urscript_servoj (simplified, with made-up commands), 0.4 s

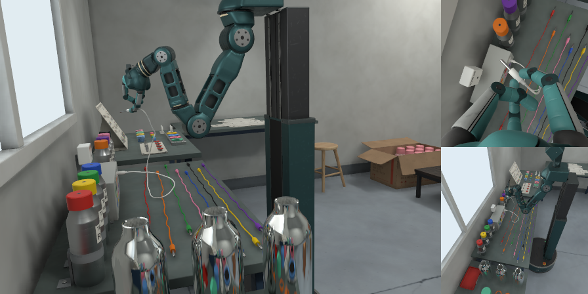R joints -4 24 142 -28 -105 163, 473 -84 340, 26 -42 -87, -94 11 -33, 21, tips 0 29 107, 16 9 153, -7 4 149. Torso joints 714. Base. Camera 497 1277 447, -25 -95 -20, -96 26 -5
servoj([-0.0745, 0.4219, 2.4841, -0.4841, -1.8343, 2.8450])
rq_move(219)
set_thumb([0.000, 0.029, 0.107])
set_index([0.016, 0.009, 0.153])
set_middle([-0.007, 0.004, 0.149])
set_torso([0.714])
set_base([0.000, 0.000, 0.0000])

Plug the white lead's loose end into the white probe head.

servoj([-0.2717, 0.3452, 2.2646, -0.4905, -1.4613, 2.8733])
rq_move(245)
set_index([-0.004, -0.003, 0.141])
set_middle([0.011, -0.007, 0.135])
